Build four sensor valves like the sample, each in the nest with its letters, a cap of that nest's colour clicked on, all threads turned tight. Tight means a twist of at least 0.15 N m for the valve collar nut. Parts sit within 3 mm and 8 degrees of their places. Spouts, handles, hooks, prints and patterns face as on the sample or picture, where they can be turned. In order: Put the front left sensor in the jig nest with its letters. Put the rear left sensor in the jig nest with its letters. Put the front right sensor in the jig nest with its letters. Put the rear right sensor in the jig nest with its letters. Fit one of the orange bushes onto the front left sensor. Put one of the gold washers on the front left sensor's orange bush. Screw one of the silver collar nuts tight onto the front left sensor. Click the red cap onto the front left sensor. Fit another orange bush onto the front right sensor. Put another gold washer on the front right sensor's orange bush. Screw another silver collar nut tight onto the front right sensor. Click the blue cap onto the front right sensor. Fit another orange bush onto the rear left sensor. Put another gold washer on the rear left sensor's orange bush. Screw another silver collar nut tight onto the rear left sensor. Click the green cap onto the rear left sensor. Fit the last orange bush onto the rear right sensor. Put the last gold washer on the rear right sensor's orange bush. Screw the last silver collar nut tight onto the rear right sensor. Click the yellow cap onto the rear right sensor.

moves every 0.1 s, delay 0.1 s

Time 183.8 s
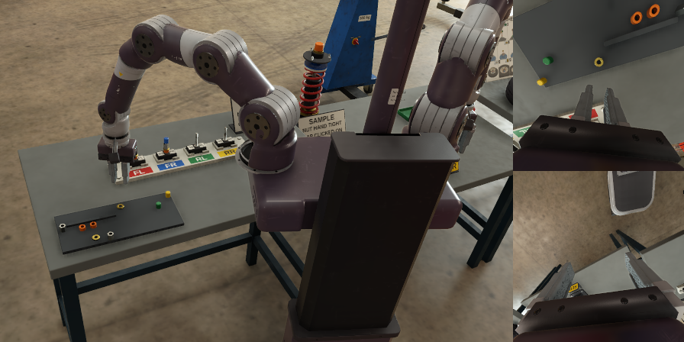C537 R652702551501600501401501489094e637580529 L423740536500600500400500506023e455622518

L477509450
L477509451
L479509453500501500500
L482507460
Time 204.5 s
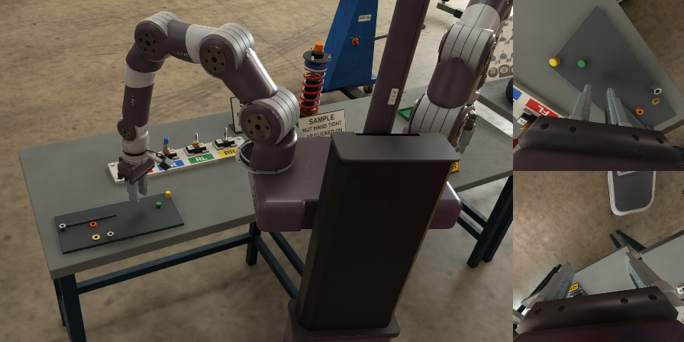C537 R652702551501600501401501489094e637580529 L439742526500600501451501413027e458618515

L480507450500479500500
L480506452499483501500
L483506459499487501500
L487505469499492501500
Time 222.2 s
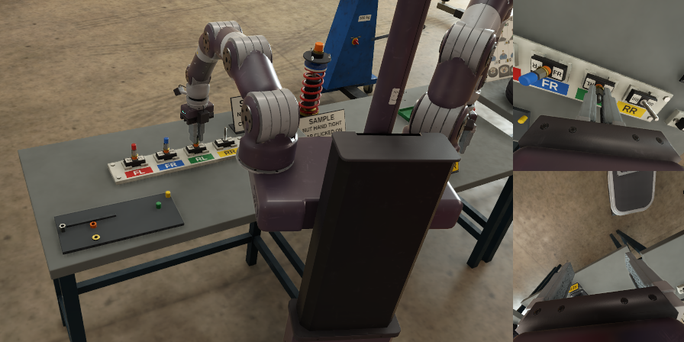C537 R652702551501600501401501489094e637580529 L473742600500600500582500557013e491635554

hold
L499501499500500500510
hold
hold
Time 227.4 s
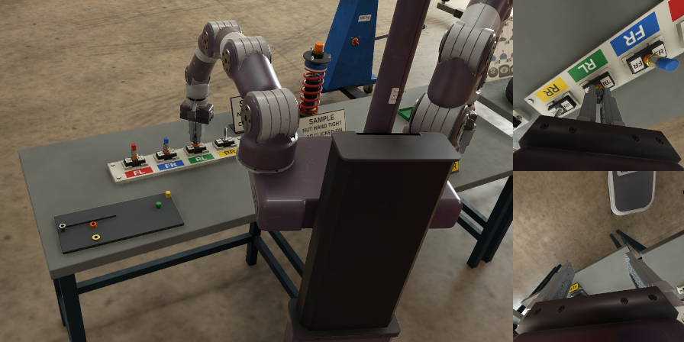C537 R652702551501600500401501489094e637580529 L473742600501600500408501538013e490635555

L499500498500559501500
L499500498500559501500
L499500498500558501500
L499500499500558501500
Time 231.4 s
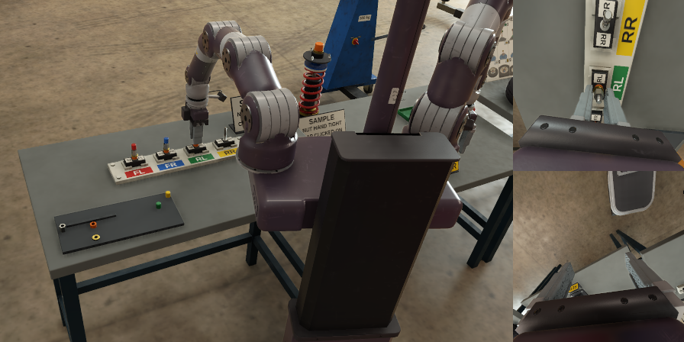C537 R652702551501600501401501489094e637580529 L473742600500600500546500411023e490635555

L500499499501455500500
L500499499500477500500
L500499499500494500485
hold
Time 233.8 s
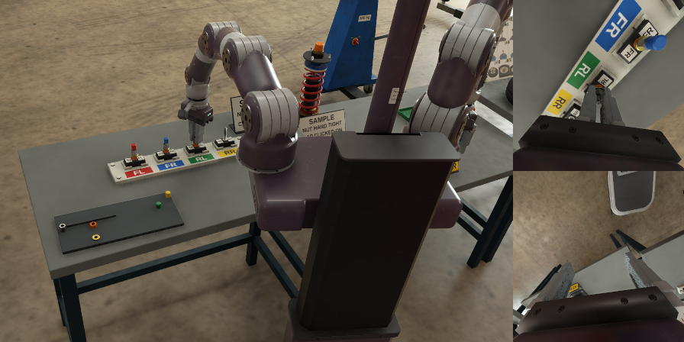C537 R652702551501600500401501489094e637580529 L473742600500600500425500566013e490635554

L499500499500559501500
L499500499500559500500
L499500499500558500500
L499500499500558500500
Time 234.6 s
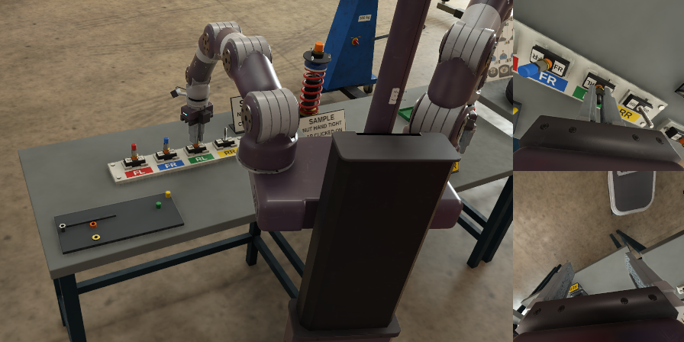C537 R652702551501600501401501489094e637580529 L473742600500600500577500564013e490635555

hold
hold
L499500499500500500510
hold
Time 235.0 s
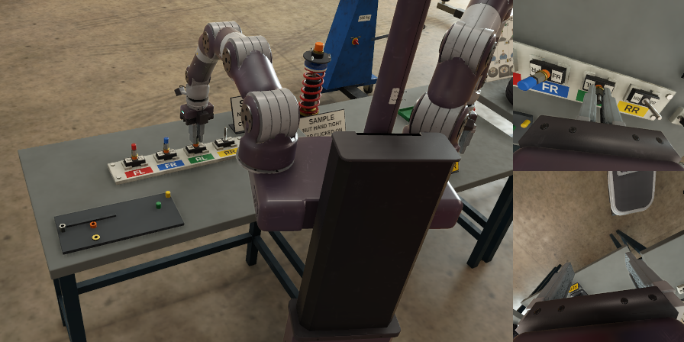C537 R652702551501600501401501489094e637580529 L473743600500600500584500555016e490635554

L500500499500495500500
L500499499500475500500
L501499499501454500500
L500499499501444500500
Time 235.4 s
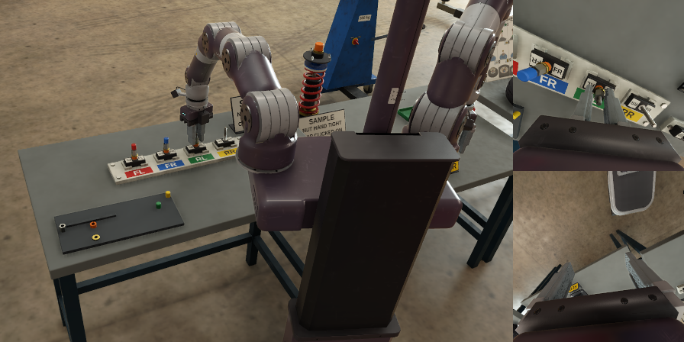C537 R652702551501600500401501489094e637580529 L473743600500600500567500574023e490635555

L500499499500442500500
L500499499500441500500
L500499499500441500500
L500499499500441500500
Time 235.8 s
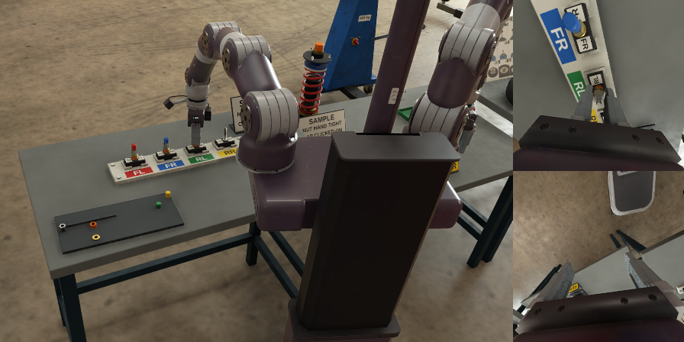C537 R652702551501600501401501489094e637580529 L473743600500600501487499599023e490635554

L500499499500442500500
L500499499500442500500
L500498499500441500500
L500499499500442500500
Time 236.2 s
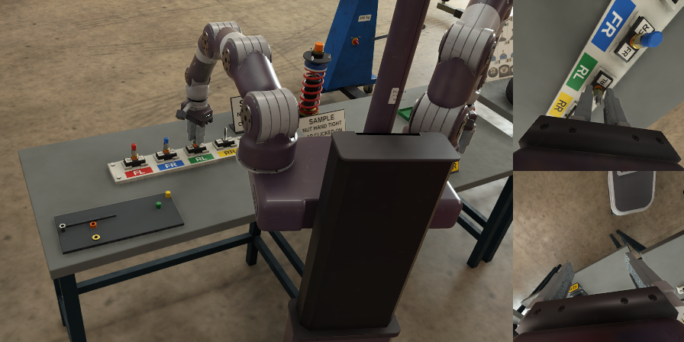C537 R652702551501600500401501489094e637580529 L473743600500600501422499563023e490635554

L501499499500442500500
L500499499500441500500
L500499499500441500500
L500499499501442500500
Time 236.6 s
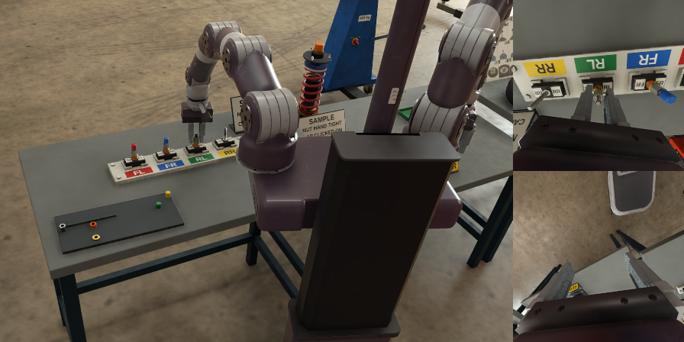C537 R652702551501600500401501489094e637580529 L473743600499600500405499470023e490635554

L500499499501442500500
L500499499500442500500
L500499499500442499500
L500499499500442500500
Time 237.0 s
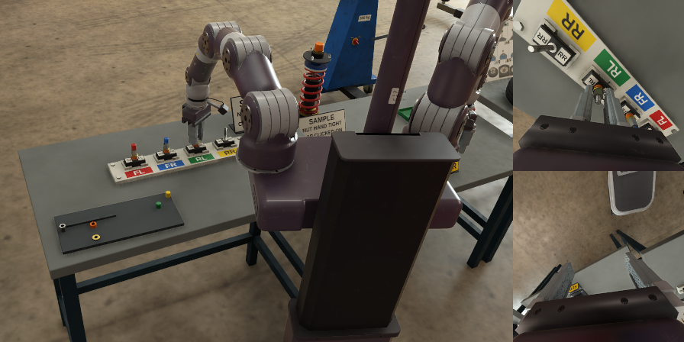C537 R652702551501600501401501489094e637580529 L473743600499600500452500412023e490635554

L500499499500442500500
L501499499501441500500
L500499499501442500500
L500499499500442500500
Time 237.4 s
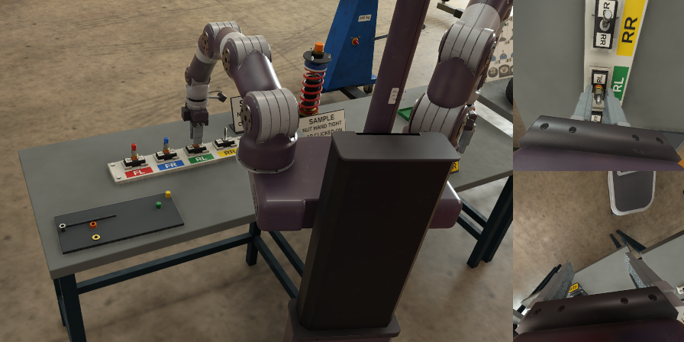C537 R652702551501600500401501489094e637580529 L473743600500600501546501411023e490635554

L500499499500446500500
L500499499500465500500
L500499499500487500485
hold
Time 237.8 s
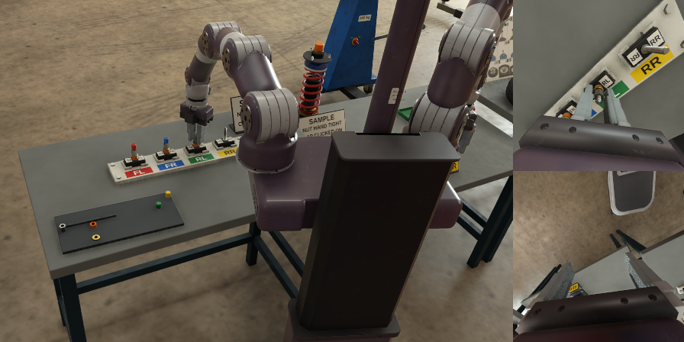C537 R652702551501600500401501489094e637580529 L473743600500600500590500456023e490635554

hold
hold
L500499499500505500500
L500499499500525500500
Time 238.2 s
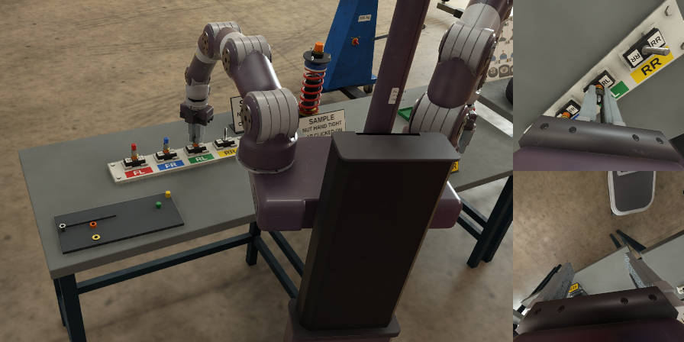C537 R652702551501600501401501489094e637580529 L473743600500600500589500455013e490635554

L500499499501546500500
L500499499501555500500
L500499499500558500500
L500499499499559500500
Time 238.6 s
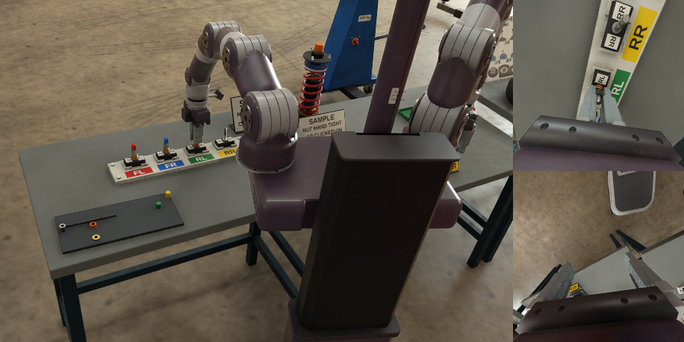C537 R652702551501600500401501489094e637580529 L473743600500600501542501409013e490635554

L500499499500558499500
L500500498500558499500
L500500498500558500500
L500500498500558500500
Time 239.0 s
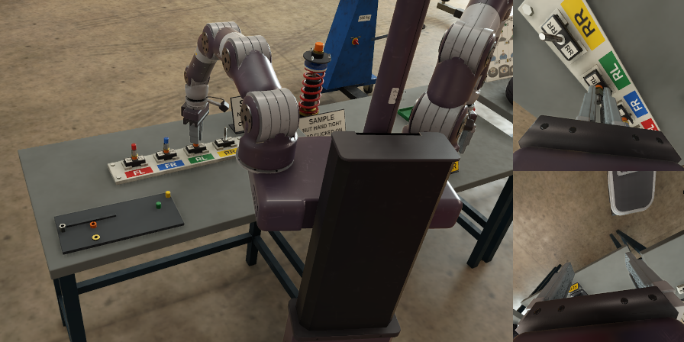C537 R652702551501600500401501489094e637580529 L473743600501600501458501409013e490635554

L500500498499559500500
L500500498499559500500
L500500498500558500500
L500500498500558500500
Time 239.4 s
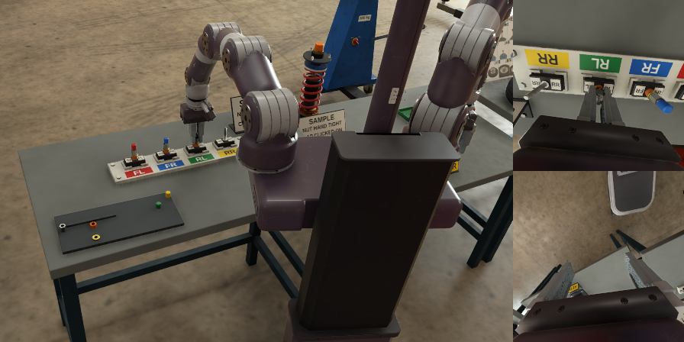C537 R652702551501600500401501489094e637580529 L473743600500600500407500464013e490635554

L500500498499558500500
L499500498499559500500
L499500498500559500500
L499500498500558501500
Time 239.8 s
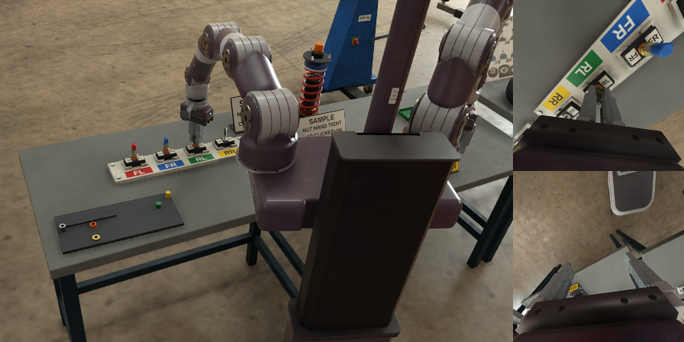C537 R652702551501600500401501489094e637580529 L473743600501600500418501557013e490636554

L499500498500559501500
L499500498500560500500
L499500498500560500500
L499500498500560500500
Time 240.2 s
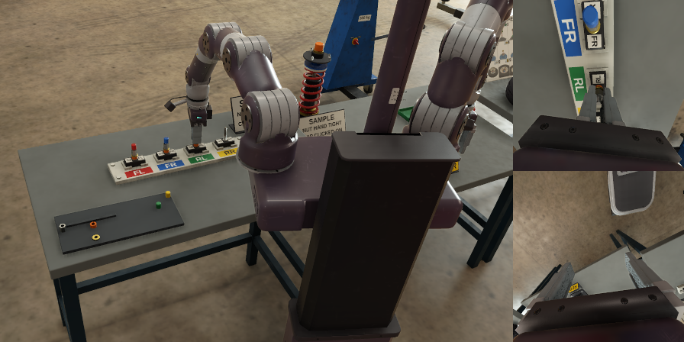C537 R652702551501600500401501489094e637580529 L473743600500600500490500599014e490635554

L499500498500560500500
L500500498500560500500
L501501498499557500500
L501501497499537500500
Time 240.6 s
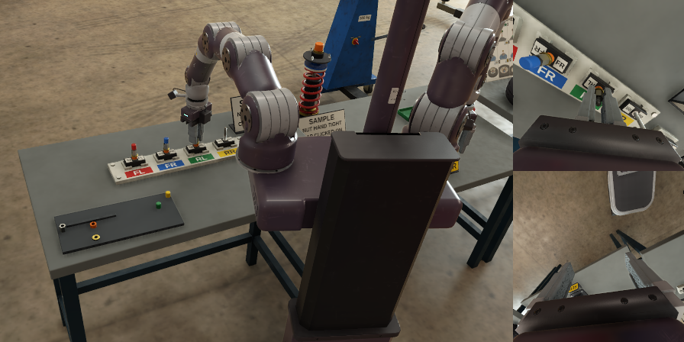C537 R652702551501600500401501489094e637580529 L473743600500600501569500573016e490635554

hold
L500500498500502500500
hold
L500500498500500500510
L500500498500500500509
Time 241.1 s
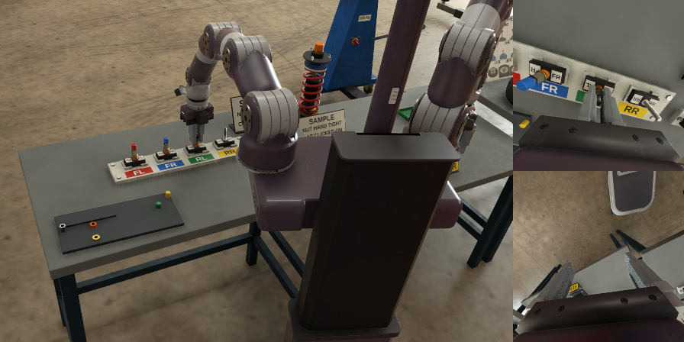C537 R652702551501600500401501489094e637580529 L473743600499600500583500556014e491635554

hold
hold
L500499499500497500500
L500499499500480500500
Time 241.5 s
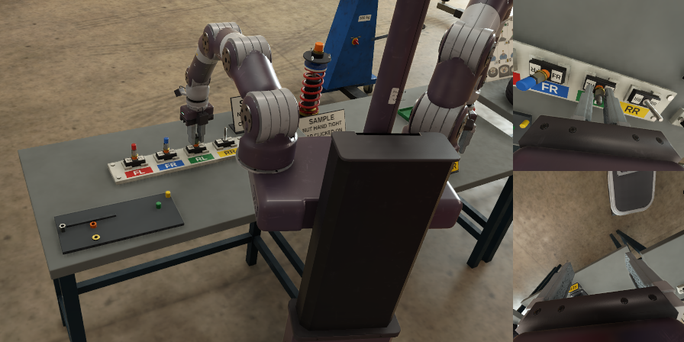C537 R652702551501600501401501489094e637580529 L473743600499600500583500556023e490635554

L500498499500463500500
L500498499501455500500
L500498499501454500500
L500498499500453500500
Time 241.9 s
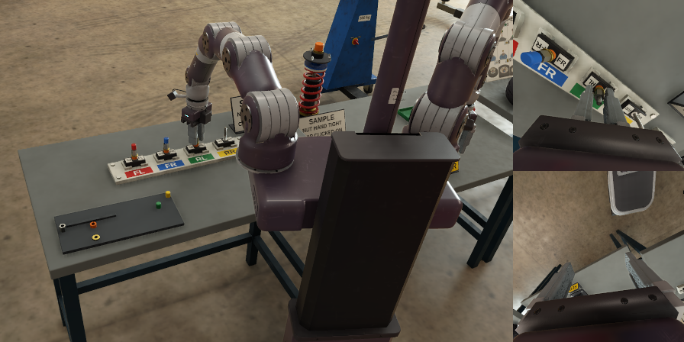C537 R652702551501600500401501489094e637580529 L473743600500600501550500587023e490635554

L500498499500456500500
L500499499500473500500
L500499499500491500486
hold
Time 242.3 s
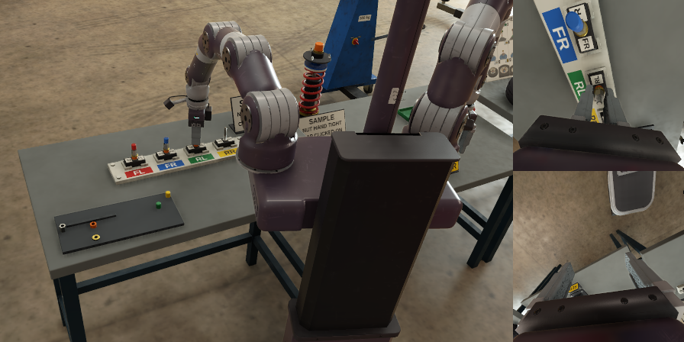C537 R652702551501600501401501489094e637580529 L473743600499600501494499600023e490635554

L500499499500500500500
hold
L500499499500503500495
L500499499500518500500
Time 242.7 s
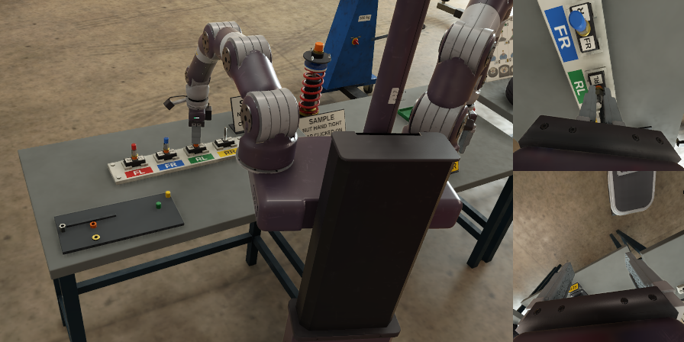C537 R652702551501600501401501489094e637580529 L473743600500600500493500600014e490635554

L500500499500531500500
L500500498500525500500
hold
hold
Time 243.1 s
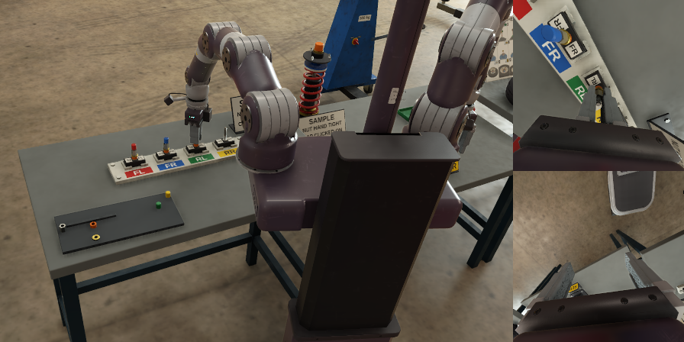C537 R652702551501600501401501489094e637580529 L473743600499600501523499597015e490635554

hold
L501500498499502499512
hold
L500499499500501500500
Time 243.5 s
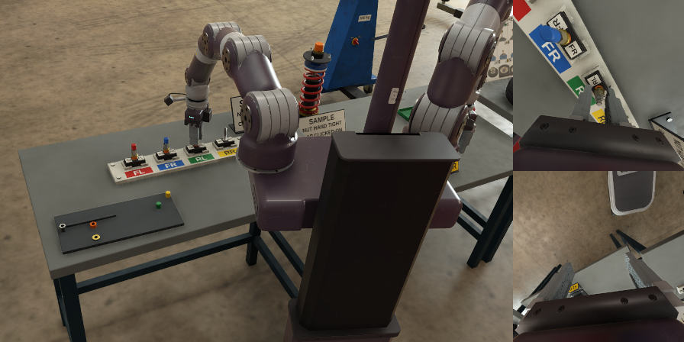C537 R652702551501600500401501489094e637580529 L473743600500600500524500597027e490635554

hold
L500495499
L500488499
L500479496
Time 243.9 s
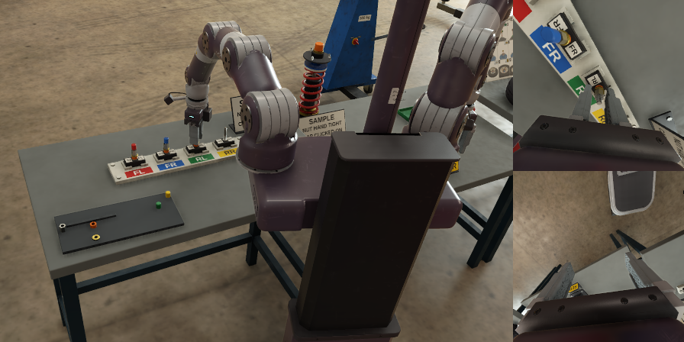C537 R652702551501600500401501489094e637580529 L473742600500600500525500597027e490635554

L498471490500499500500
Re500500500 L495474479500496500500e495468492
L492488466500492500500
L489501456500488500500
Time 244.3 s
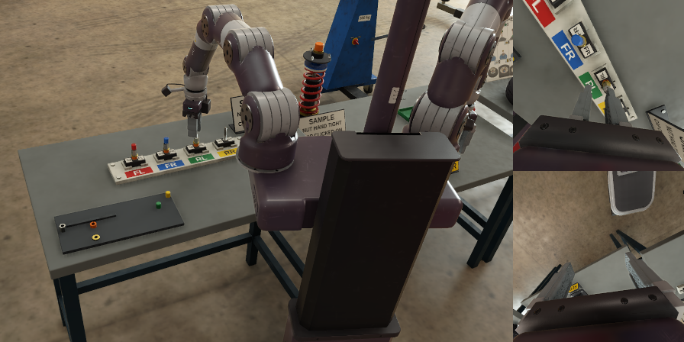C537 R652702551501600500401501489094e637580529 L471732594500600501521499598027e490623552

L487508452499484500500
L487510451499481500500
L488512450500479500500
L488512450500479500500
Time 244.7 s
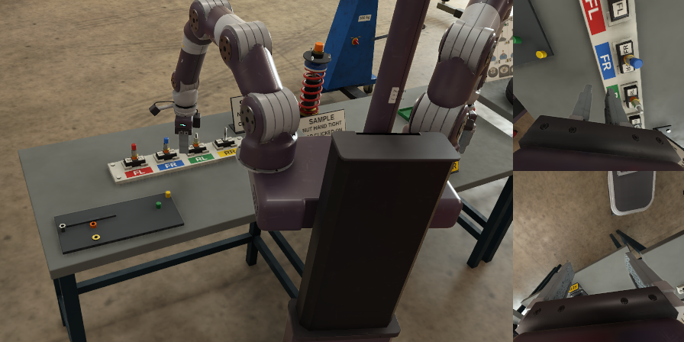C537 R652702551501600500401501489094e637580529 L466735576500600501500499600027e483617545

L488511450499480500500
L488511450499480500500
L488512450499480500500
L488512451500481500500
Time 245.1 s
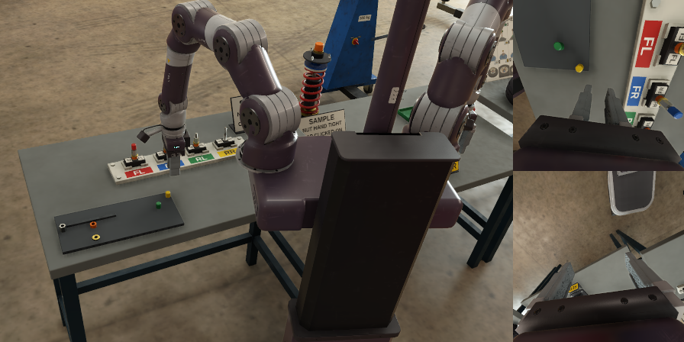C537 R652702551501600500401501489094e637580529 L459741553500600501465499594027e475617536

L488511453500482500500
L489510458499485501500
L492508466499490501500
L495507477500494500500
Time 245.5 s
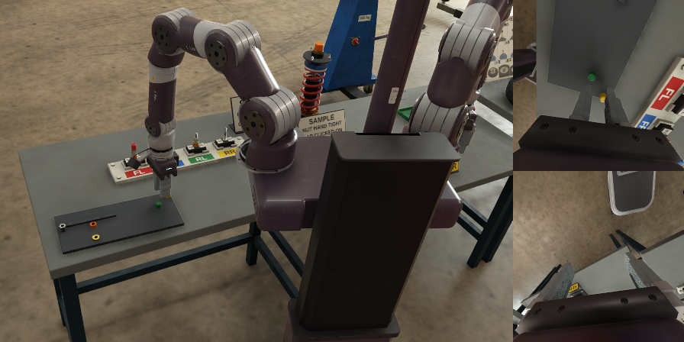C537 R652702551501600501401501489094e637580529 L454746534499600500444499583027e466619526

L496506488
L498504495
hold
hold
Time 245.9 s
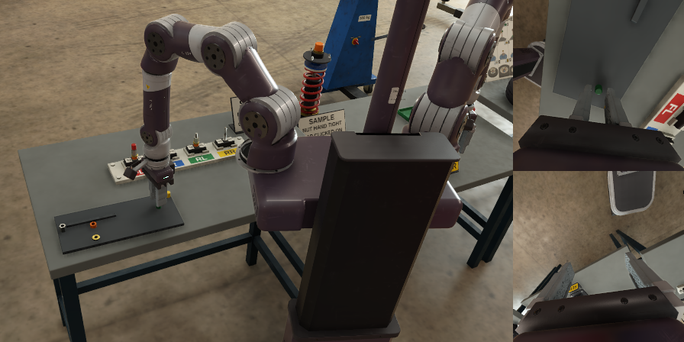C537 R652702551501600501401501489094e637580529 L452748530500600500441499581027e462622522

hold
hold
hold
L499495498
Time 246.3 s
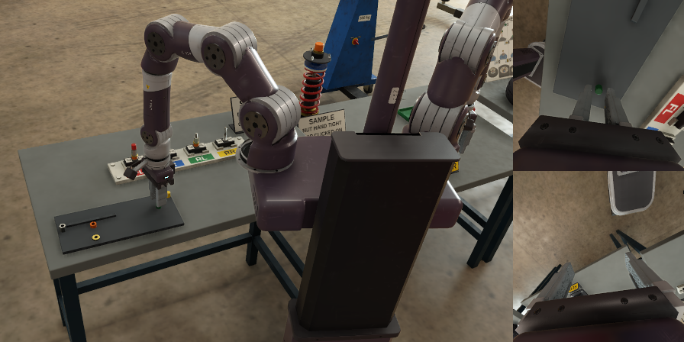C537 R652702551501600501401501489094e637580529 L452748530500600500441499581027e462622522

L497488497500500500540
L495479495500500500540
L493472494500500500540
L494473494500500500525
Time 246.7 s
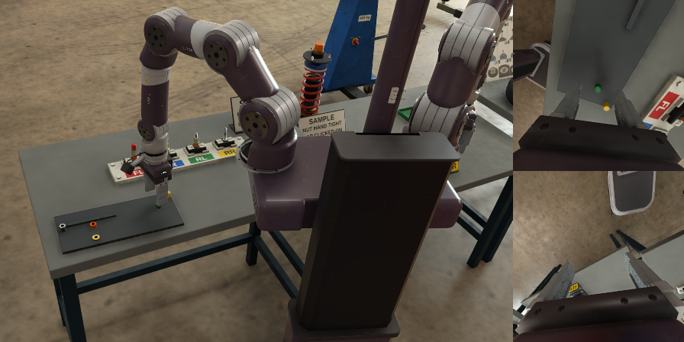C537 R652702551501600500401501489094e637580529 L450742528500600500441499581069e462617520

L495478495
L497486496
L498492497
L499496499
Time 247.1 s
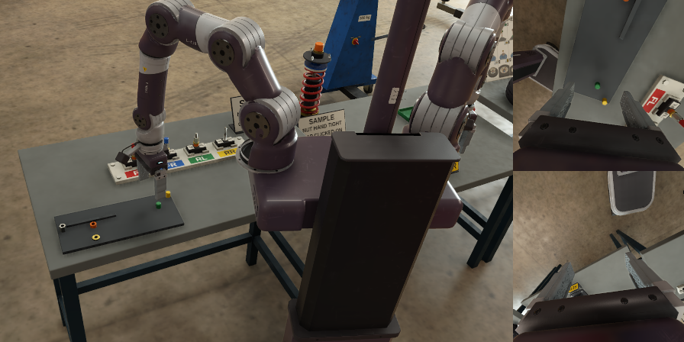C537 R652702551501600501401501489094e637580529 L448734527499600501441499581085e464609517

hold
hold
hold
hold
L502505500500498500460
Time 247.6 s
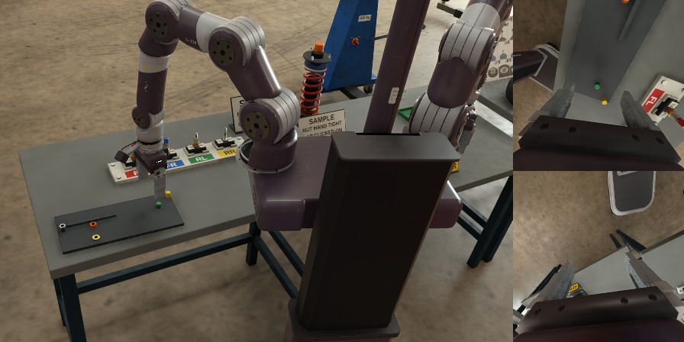C537 R652702551501600501401501489094e637580529 L448733527500600500441499581085e464608516

L504511502500497500460
L506520505500496500460
L508526506500495500483
L508525505500495500500
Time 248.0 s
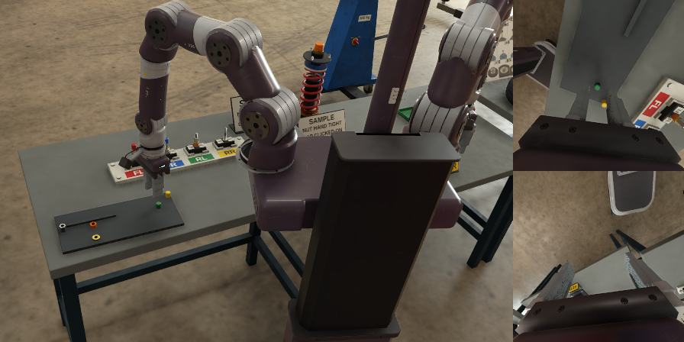C537 R652702551501600501401501489094e637580529 L449738528500600500438500578033e463613519

L506520504
L504513502501498501500
L502507500
L502502499500500500500
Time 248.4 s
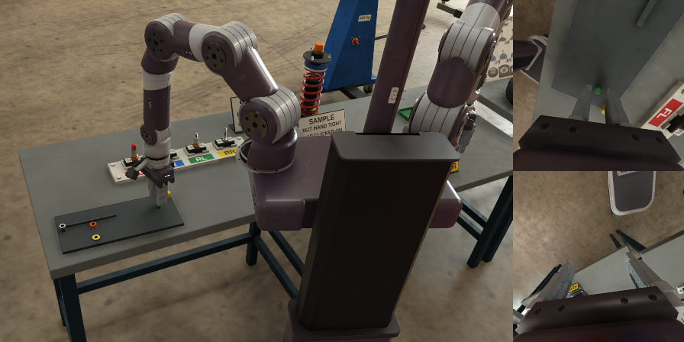C537 R652702551501600501401501489094e637580529 L452748530499600500433499575027e462621522

hold
L500499499
hold
hold
hold
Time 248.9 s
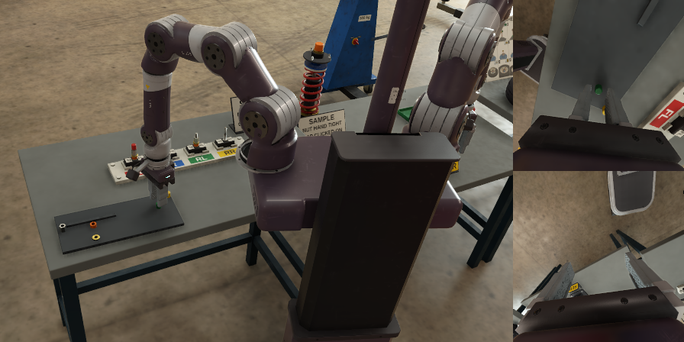C537 R652702551501600501401501489094e637580529 L452748530500600500434500575027e462622522

L500500499500495500500
L500502499500491500500
L501504500500493500500
L500505500
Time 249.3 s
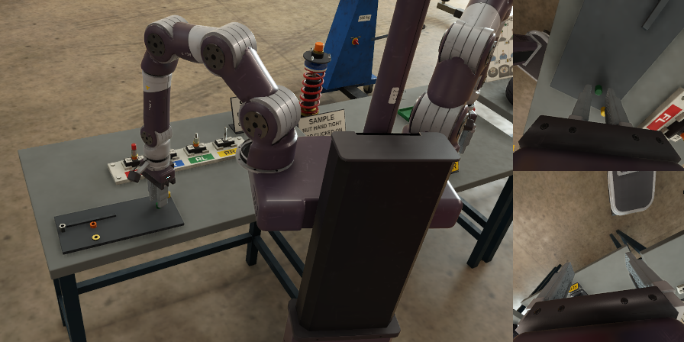C537 R652702551501600501401501489094e637580529 L452749530500600500428500569027e462623522

L500506499
Re500500499 L501507499e502508498
L501505499
L500503499
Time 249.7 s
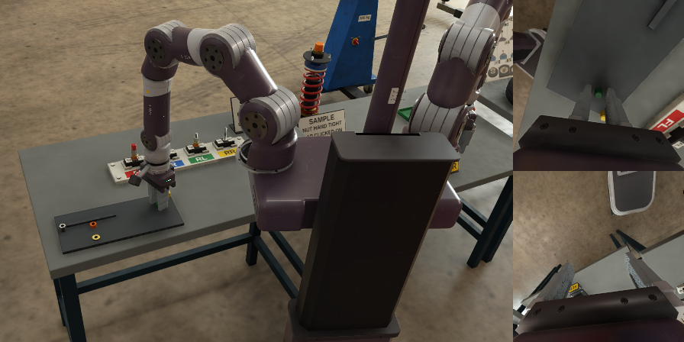C537 R652702551501600501401501489094e637580529 L452752530500600500427500569027e462626522

hold
hold
L501500500500500500473
hold
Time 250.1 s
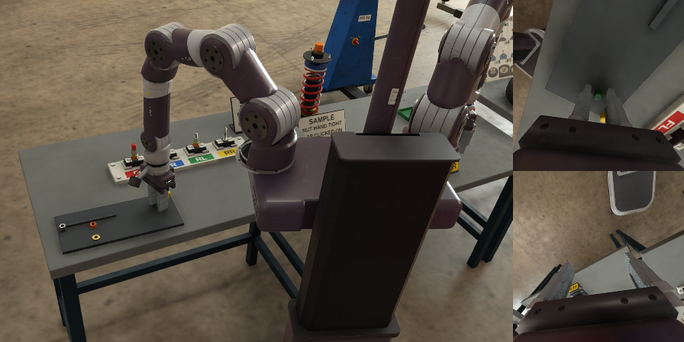C537 R652702551501600501401501489094e636580529 L452753530500600500427500569022e462627522

L501499499
hold
L500498499
L501492501
L502484505500499500500
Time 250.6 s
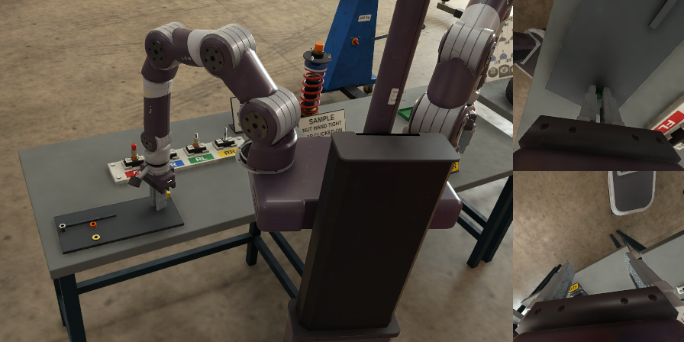C537 R652702551501600500401501489094e637580529 L452752530500600500427500569013e462627522

L505480518500497500500
L509480533500493500500
L512483544500489500500
L514486550501485500500
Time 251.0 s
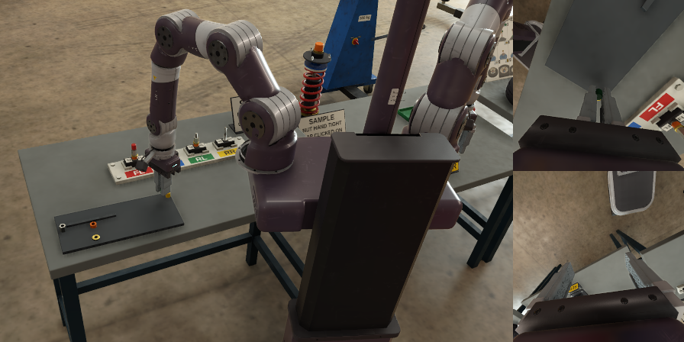C537 R652702551501600501401501489094e636580529 L455745540499600500422499563013e467620527

L514487552501483500500
L514487551501483499500
L514487551501483499500
L514487551501482499500
